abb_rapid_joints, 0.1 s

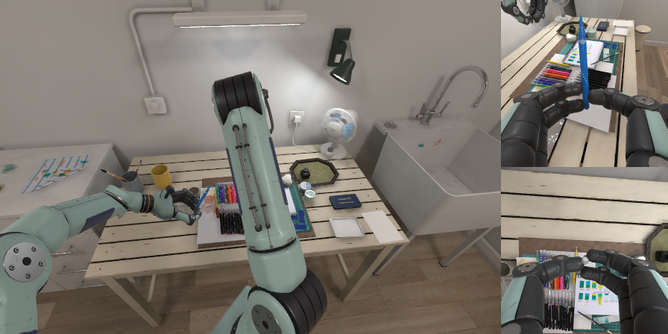R joints 8 36 -49 87 8 45 66, 538 -692 171, 17 -19 -97, -72 -70 2, 0, tips 0 -12 158, 15 12 160, -15 4 158. L joints -32 73 0 70 34 62 -42, 506 -361 147, -35 -74 -57, -90 43 0, 4, tips 0 16 158, 15 -11 160, -15 -11 159. Torso joints 496. Camera 22 -66 839, 46 -58 -67, -78 -62 0
T_ROB_R: MoveAbsJ [7.9,36.1,-49.5,86.6,7.7,44.8,66.1], vmax, fine, tool0;
T_ROB_R: g_MoveTo 0.0;
T_ROB_R: Set_thumb [0.0,-12.1,158.3];
T_ROB_R: Set_index [15.2,12.1,160.5];
T_ROB_R: Set_middle [-15.2,4.3,157.8];
T_ROB_L: MoveAbsJ [-32.1,72.7,-0.1,69.7,33.5,61.7,-42.4], vmax, fine, tool0;
T_ROB_L: g_MoveTo 3.9;
T_ROB_L: Set_thumb [0.0,15.7,158.2];
T_ROB_L: Set_index [15.2,-10.7,159.9];
T_ROB_L: Set_middle [-15.2,-10.9,159.4];
Set_torso [496.3];

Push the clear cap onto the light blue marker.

T_ROB_R: MoveAbsJ [-2.1,27.3,-53.4,97.4,3.0,37.2,65.3], vmax, fine, tool0;
T_ROB_R: Set_thumb [0.0,-6.6,155.3];
T_ROB_R: Set_index [15.2,2.6,155.5];
T_ROB_R: Set_middle [-15.2,4.7,157.4];
T_ROB_L: MoveAbsJ [-32.1,72.6,-0.1,69.8,33.7,61.4,-42.4], vmax, fine, tool0;
T_ROB_L: g_MoveTo 0.0;
T_ROB_L: Set_thumb [0.0,1.5,150.8];
T_ROB_L: Set_index [15.2,3.1,151.9];
T_ROB_L: Set_middle [-15.2,1.6,152.6];
